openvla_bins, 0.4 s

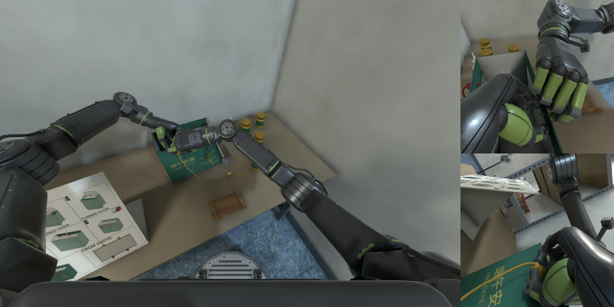R -206 -4 585, -67 30 68, -71 0 -70, 3, tips 20 32 107, 19 55 108, 7 45 63, -10 43 56, -22 41 51. L -208 -21 592, 28 92 27, -88 36 -31, 16, tips 13 -25 124, 15 -68 125, 6 -44 74, -10 -40 66, -21 -39 59. Base. Head 0 50. Camera 1412, 0 -64 -77

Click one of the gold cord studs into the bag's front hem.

130 131 125 128 128 128 24 130 119 132 126 139 133 128 128 128 128 128 128 128 128 128 126 125 130 128 128 128 33 130 127 128 128 128 128 128 128 128 128 128 128 128 128 128 128 128 128 128 128
